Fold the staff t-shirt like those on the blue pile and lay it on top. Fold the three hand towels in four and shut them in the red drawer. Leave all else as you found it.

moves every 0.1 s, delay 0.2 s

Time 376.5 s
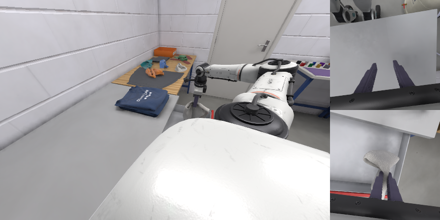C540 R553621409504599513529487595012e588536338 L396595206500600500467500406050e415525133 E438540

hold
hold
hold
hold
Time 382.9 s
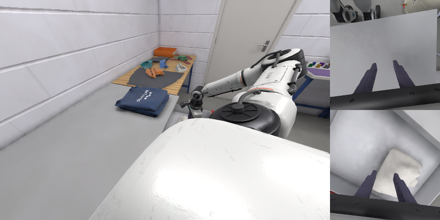C540 R544640382498600507483493598061e590528336 L396595206500600500467500406050e415525133 E438540

R506488506500484500500
R507489506500484500509
R508489506500485500500e505501494
R509490506500485500507e505502494
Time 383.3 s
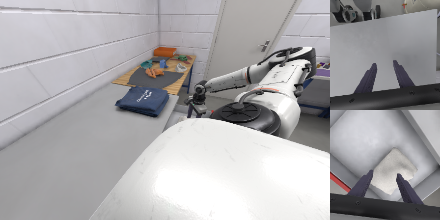C540 R546635384497600506460493591079e592527333 L396595206500600500467500406050e415525133 E438540

R507492505500486500500e503500496
R507494505500488500503e502501498
R505497504500491500500
R504498502500494500500
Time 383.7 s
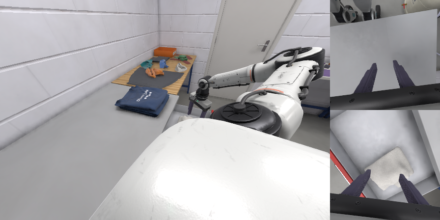C540 R549631386496600505442493581087e593527331 L396595206500600500467500406050e415525133 E438540

R502499501
hold
R500500500
hold
